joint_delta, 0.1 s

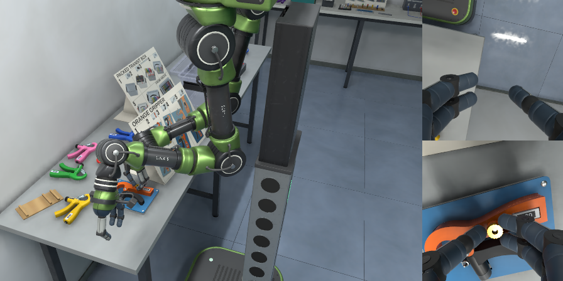R joints -51 7 76 -37 -67 -108, 406 91 51, -2 0 -100, -98 18 2, 13, tips 0 -15 146, 12 14 147, -12 15 147. L joints 39 -17 128 -32 -88 -128, 276 451 223, 0 -2 -100, -11 99 -2, 33, tips 0 26 146, 12 -24 146, -12 -24 146. Torso joints 836. Base. Camera -203 1043 1035, 25 -78 -57, -95 -32 3

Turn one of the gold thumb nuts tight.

R500500500500500500493t500501499i500499499m500494500 L500500500500500500499t500500500i500500500m500500500 B500500500
